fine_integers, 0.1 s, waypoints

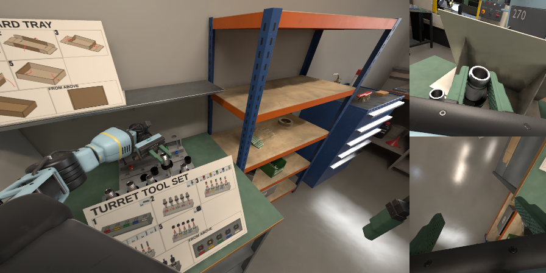R 320 -279 303, 0 1 -100, 17 99 1, 110. L 447 315 207, -38 -92 -9, -92 38 -1, 29. Base. Camera 116 30 604, 76 28 -58, 34 -94 0
31960,-27931,30284,-2668,-31248,-141,11000,44698,31480,20743,9614,-14541,8880,2908,0,0,0

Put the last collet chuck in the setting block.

31858,-27988,30264,-2674,-31393,-137,11000,44212,31385,20703,9319,-15933,7688,0,18,37,-9
